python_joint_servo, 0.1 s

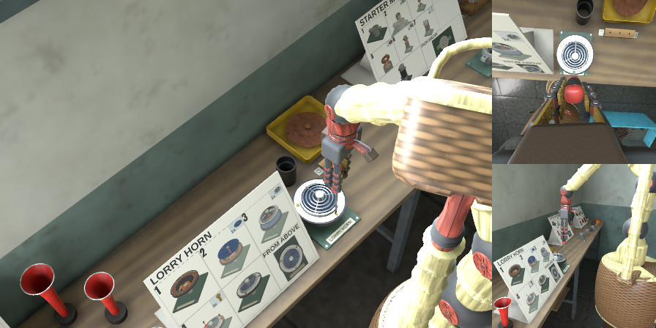R joints -11 -4 26 112 0 46 -18, 457 83 250, 0 0 -100, 49 -87 0, 30. Torso joints 260. Base. Camera -312 505 1552, 56 -14 -82, -34 -94 -7
arm.servo_j([-0.192, -0.074, 0.456, 1.959, -0.002, 0.795, -0.316])
arm.gripper.move(0.030)
torso.move(0.260)
base.move(0.000, 0.000, 0.000)

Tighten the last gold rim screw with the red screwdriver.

arm.servo_j([-0.190, -0.085, 0.454, 1.967, -0.002, 0.794, -0.318])
arm.gripper.move(0.000)
